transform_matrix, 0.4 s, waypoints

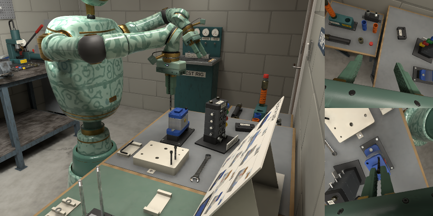R 514 -109 207, 0 0 -100, -97 26 0, 9. L 518 259 296, 58 -1 -82, 0 -100 1, 67. Base. Camera 908 -1000 506, -41 84 -35, 90 43 0
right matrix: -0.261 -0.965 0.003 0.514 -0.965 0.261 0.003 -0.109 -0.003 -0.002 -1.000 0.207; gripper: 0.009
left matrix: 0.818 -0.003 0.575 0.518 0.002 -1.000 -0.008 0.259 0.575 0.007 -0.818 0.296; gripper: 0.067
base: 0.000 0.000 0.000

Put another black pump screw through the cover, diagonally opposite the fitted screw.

right matrix: -0.269 -0.963 0.008 0.515 -0.963 0.269 -0.003 -0.109 0.001 -0.009 -1.000 0.183; gripper: 0.000
base: 0.000 0.000 0.001
